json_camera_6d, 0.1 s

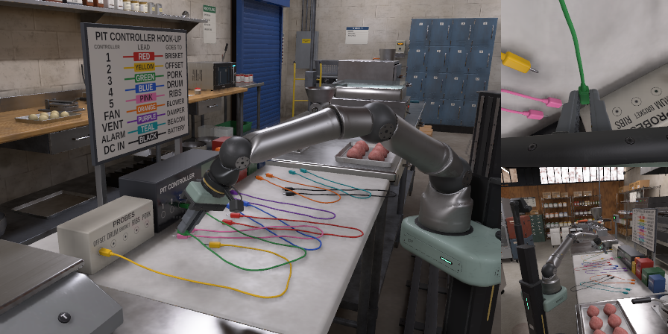R -153 143 1062, -55 77 32, -61 -10 -79, 12. Camera 478, 1 -97 -26
{"arm": {"position": [-0.153, 0.143, 1.062], "rotation": [0.575, 0.627, -0.526, -0.607, -0.104, -0.788], "gripper": 0.012}}

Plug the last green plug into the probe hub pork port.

{"arm": {"position": [-0.178, 0.139, 1.081], "rotation": [0.641, 0.605, -0.472, -0.481, -0.161, -0.862], "gripper": 0.000}}
